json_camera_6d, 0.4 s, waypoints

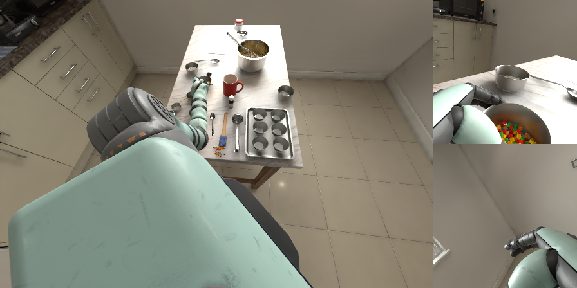R 337 -236 127, -12 -73 67, 99 -9 8, 81, tips 13 -10 103, 18 89 104, 3 90 105. L -73 -372 859, 48 -34 81, 83 46 -30, 81, tips 13 11 103, 18 -87 105, 4 -82 106. Head 52 60. Camera 1417, -5 -46 -89
{"right": {"position": [0.337, -0.236, 0.127], "rotation": [-0.003, -0.675, -0.737, 0.993, -0.087, 0.076], "gripper": 0.081, "thumb": [0.013, -0.010, 0.103], "index": [0.018, 0.089, 0.104], "middle": [0.003, 0.090, 0.105]}, "left": {"position": [-0.073, -0.372, 0.859], "rotation": [0.272, -0.820, -0.503, 0.835, 0.461, -0.300], "gripper": 0.081, "thumb": [0.013, 0.011, 0.103], "index": [0.018, -0.087, 0.105], "middle": [0.004, -0.082, 0.106]}, "head": [0.900, 1.052]}

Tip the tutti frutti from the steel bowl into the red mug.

{"right": {"position": [0.337, -0.236, 0.126], "rotation": [-0.003, -0.675, -0.737, 0.993, -0.087, 0.076], "gripper": 0.081, "thumb": [0.013, -0.010, 0.103], "index": [0.018, 0.089, 0.104], "middle": [0.003, 0.090, 0.105]}, "left": {"position": [-0.073, -0.372, 0.860], "rotation": [0.272, -0.820, -0.503, 0.835, 0.461, -0.301], "gripper": 0.061, "thumb": [0.013, -0.015, 0.108], "index": [0.018, -0.067, 0.106], "middle": [0.004, -0.073, 0.106]}, "head": [0.899, 1.050]}
